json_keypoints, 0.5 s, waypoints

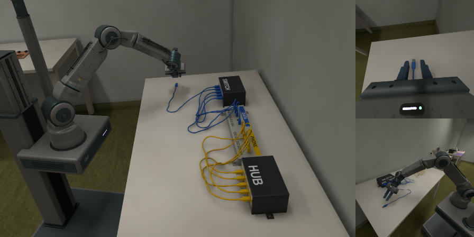R 449 574 80, -13 69 -71, 98 19 0, 30. Base. Camera 851 -987 816, -22 81 -54, 97 21 -8
{"arm": {"points": [464.8, 491.9, 165.6, 424.4, 569.6, 79.9, 473.1, 579.1, 79.9]}, "base": [0.0, 0.0, 0.000]}

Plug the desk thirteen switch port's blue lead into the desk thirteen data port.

{"arm": {"points": [446.7, 498.4, 128.2, 412.5, 583.9, 47.3, 461.9, 589.1, 47.2]}}
